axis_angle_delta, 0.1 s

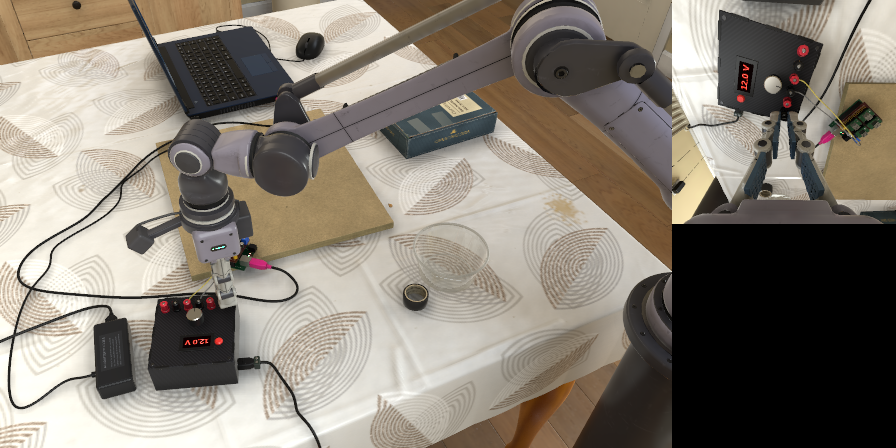R 578 109 81, 0 0 -100, 65 -76 -1, 9. Camera 242 555 715, 26 -68 -69, -93 -36 -1

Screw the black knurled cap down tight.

position: -0.2 0.4 0.0; rotation: 0.00 0.00 -1.00 29.0; gripper: 0.8
